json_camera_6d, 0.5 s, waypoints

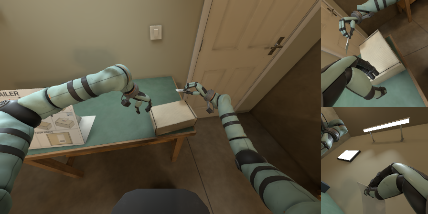R 133 -95 589, -86 1 51, -31 -80 -51, 0, tips 16 30 105, 17 38 102, 5 36 99. L -83 19 510, -16 75 64, -84 24 -48, 30, tips 13 -18 105, 18 -61 106, 3 -61 105. Base. Head 0 40. Camera 556, 0 -67 -74
{"right": {"position": [0.133, -0.095, 0.589], "rotation": [-0.402, 0.598, -0.693, -0.307, -0.801, -0.514], "gripper": 0.000, "thumb": [0.016, 0.030, 0.105], "index": [0.017, 0.038, 0.102], "middle": [0.005, 0.036, 0.099]}, "left": {"position": [-0.083, 0.019, 0.510], "rotation": [0.514, 0.619, -0.593, -0.842, 0.236, -0.484], "gripper": 0.030, "thumb": [0.013, -0.018, 0.105], "index": [0.018, -0.061, 0.106], "middle": [0.003, -0.061, 0.105]}, "base": [0.000, 0.000, 0.000], "head": [0.000, 0.699]}

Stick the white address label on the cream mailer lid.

{"right": {"position": [0.104, -0.027, 0.535], "rotation": [-0.018, 0.640, -0.768, -0.264, -0.744, -0.614], "gripper": 0.000, "thumb": [0.015, 0.041, 0.102], "index": [0.016, 0.029, 0.096], "middle": [0.005, 0.034, 0.098]}, "left": {"position": [-0.045, -0.007, 0.561], "rotation": [0.658, 0.561, -0.503, -0.750, 0.422, -0.510], "gripper": 0.030, "thumb": [0.013, -0.018, 0.105], "index": [0.018, -0.061, 0.106], "middle": [0.003, -0.061, 0.106]}, "base": [0.000, 0.000, 0.000], "head": [-0.001, 0.699]}
